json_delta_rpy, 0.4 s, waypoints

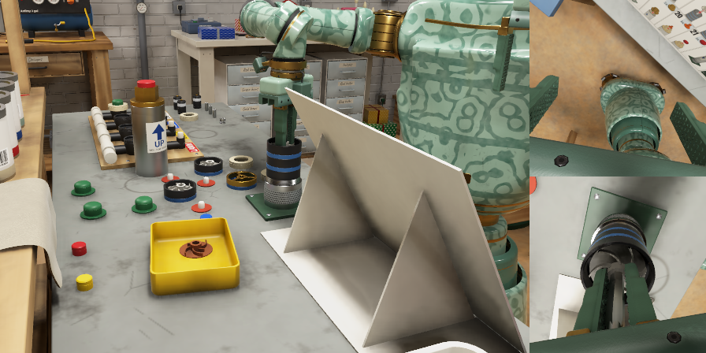R 507 -221 143, 2 0 -100, -100 -3 -2, 16. L 524 221 306, 0 0 -100, 0 -100 0, 110. Base. Camera 1263 372 430, -71 -61 -36, -65 76 1

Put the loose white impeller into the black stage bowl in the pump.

{"right": {"position": {"x": -0.7, "y": -1.3, "z": -4.6}, "rotation": {"roll": -0.1, "pitch": 1.0, "yaw": 0.1}, "grip": 0.25}, "left": {"position": {"x": 2.4, "y": -0.9, "z": -0.8}, "rotation": {"roll": 0.1, "pitch": 0.1, "yaw": 0.0}}, "base": {"forward": 0.0, "left": 0.1, "turn_left": 0.0}}
